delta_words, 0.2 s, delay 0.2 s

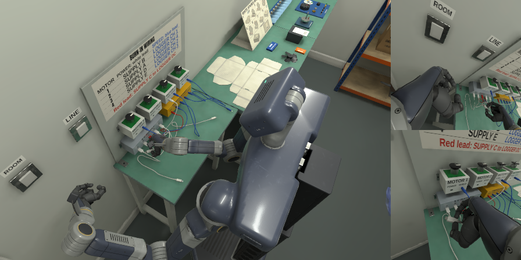R -179 1015 610, -45 88 -13, -28 0 96, 1, tips 17 34 106, 20 57 109, 7 45 63, -10 43 56, -22 42 51. L -325 845 366, 37 48 79, 93 -26 -28, 11, tips 17 -28 106, 17 -66 108, 7 -43 74, -10 -40 66, -21 -39 60. Base. Camera 1216, 2 81 59, 100 -2 0

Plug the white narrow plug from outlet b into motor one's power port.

R left 17 up 7 away 38 cw 29 close 1t503514493i501486491m500500500r500500500l500500500 L right 0 open 1t500500500i500500500m500500500r500500500l500500500
